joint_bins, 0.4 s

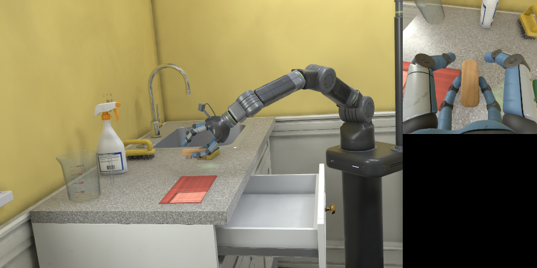R joints -15 52 -13 50 138 -42 23, 827 -16 1005, 68 -47 -55, -72 -36 -59, 62, tips 0 -47 147, 47 0 146, 2 31 147, -30 -2 147. Camera 1607 1421 1393, -49 -85 -20, -85 51 -9

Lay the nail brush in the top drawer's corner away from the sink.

123 102 142 170 131 170 98 79 128 128 128 128 128 128 128 128 128 128 128 128
